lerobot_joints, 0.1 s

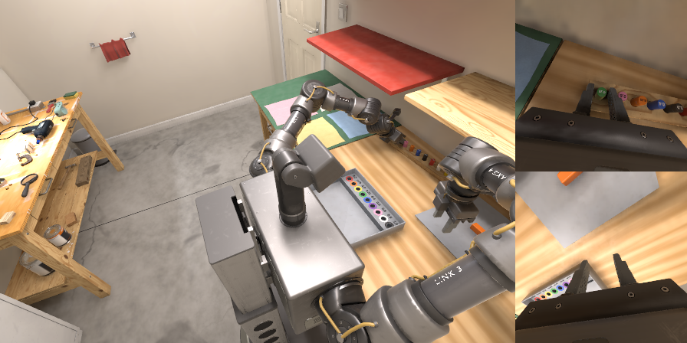R joints 137 9 -123 106 -54 38 -154, 476 -91 147, 0 0 -100, -34 -94 0, 44. L joints 109 41 -124 89 -40 -21 -42, 736 361 39, 72 4 -70, 6 -100 0, 27. Torso joints 552. Base. Camera -78 -355 860, 13 71 -70, 93 -33 -16
{"right_j1.pos": 137.3, "right_j2.pos": 9.0, "right_j3.pos": -122.8, "right_j4.pos": 106.3, "right_j5.pos": -53.8, "right_j6.pos": 38.5, "right_j7.pos": -154.0, "right_grip.pos": 40, "left_j1.pos": 109.1, "left_j2.pos": 41.3, "left_j3.pos": -123.5, "left_j4.pos": 89.0, "left_j5.pos": -39.6, "left_j6.pos": -20.6, "left_j7.pos": -42.2, "left_grip.pos": 24, "t1.pos": 552.5, "forward.pos": 0.0, "left.pos": 0.0, "turn_left.pos": 0.0}

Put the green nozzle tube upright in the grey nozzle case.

{"right_j1.pos": 137.3, "right_j2.pos": 9.0, "right_j3.pos": -122.8, "right_j4.pos": 106.3, "right_j5.pos": -53.8, "right_j6.pos": 38.5, "right_j7.pos": -154.0, "right_grip.pos": 40, "left_j1.pos": 108.8, "left_j2.pos": 41.1, "left_j3.pos": -123.5, "left_j4.pos": 88.4, "left_j5.pos": -39.2, "left_j6.pos": -20.5, "left_j7.pos": -42.5, "left_grip.pos": 24, "t1.pos": 552.5, "forward.pos": 0.1, "left.pos": 0.0, "turn_left.pos": 0.0}
